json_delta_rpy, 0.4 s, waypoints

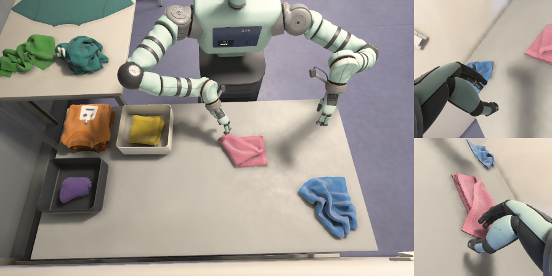R 414 -59 811, 4 2 -100, 85 53 5, 36, tips 13 15 104, 18 64 105, 4 64 105. L 464 288 971, -9 1 -100, -99 13 9, 39, tips 12 -14 104, 18 -66 105, 3 -65 105. Base. Camera 926 -114 1797, -42 -2 -91, 2 100 -3

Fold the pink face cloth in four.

{"right": {"position": {"x": 8.5, "y": 5.8, "z": -34.9}, "rotation": {"roll": -0.2, "pitch": 0.6, "yaw": -1.5}, "grip": 0.43, "thumb": {"thumb_x": 0.2, "thumb_y": -0.5, "thumb_z": 0.0}, "index": {"index_x": 0.0, "index_y": -0.7, "index_z": 0.0}, "middle": {"middle_x": 0.0, "middle_y": -0.7, "middle_z": 0.0}}, "left": {"position": {"x": -0.3, "y": -0.1, "z": 0.2}, "thumb": {"thumb_x": 0.1, "thumb_y": -0.3, "thumb_z": 0.0}, "index": {"index_x": 0.0, "index_y": 0.5, "index_z": 0.0}, "middle": {"middle_x": 0.0, "middle_y": -0.1, "middle_z": 0.0}}, "base": {"forward": 0.2, "left": 0.1, "turn_left": 0.0}}
